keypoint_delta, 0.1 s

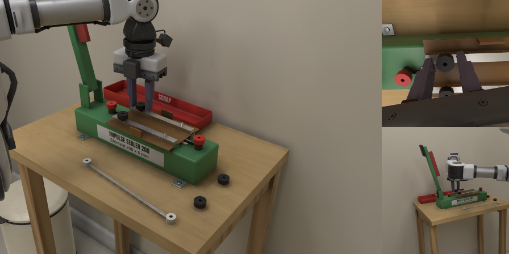R -98 389 791, 0 100 0, 91 0 -41, 31. Base. Camera 487, 2 49 87, 100 -5 0

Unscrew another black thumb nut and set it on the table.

R500500500515500519485500481 B500500500
